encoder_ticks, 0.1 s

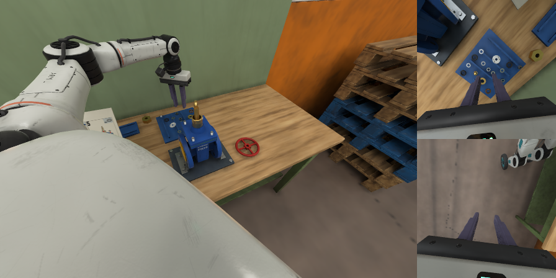R joints -8 125 0 72 125 -92 9, 382 -588 1128, 0 0 -100, 40 92 0, 45. L joints 95 66 -101 64 95 -85 23, 494 547 915, 0 0 -100, -43 90 0, 34. Torso joints 365. Base. Head 40 49. Camera 130 50 1331, 50 43 -75, 64 -76 0
1954,3467,2053,2864,3475,997,2150,45,3131,2796,894,2777,3127,1085,2312,34,365,0,0,2048,2505,2602

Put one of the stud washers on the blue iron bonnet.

1954,3467,2053,2864,3475,997,2150,45,3116,2792,899,2812,3121,1099,2248,32,365,0,0,2048,2504,2602
